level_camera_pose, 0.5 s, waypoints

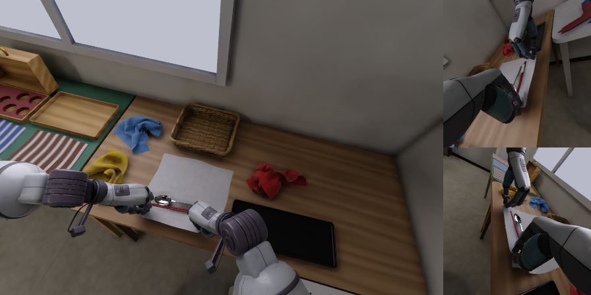R -11 730 195, 0 100 0, -69 1 72, 0, tips 22 51 151, 29 68 154, 6 64 152. L -224 728 249, 0 100 1, -91 0 -41, 0, tips 21 -52 151, 29 -69 154, 6 -64 152. Base. Camera 777, 6 81 58, 100 -7 0
R497682299500600500431501572000t500500500i500500500m500500500 L444682312500600501409500459000t500500500i500500500m500500500 B500500500

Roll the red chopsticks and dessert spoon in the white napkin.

R497681300500600499431501572000t502517493i500486495m499498499 L444681313500600501409500459000t502483493i500514494m500504499
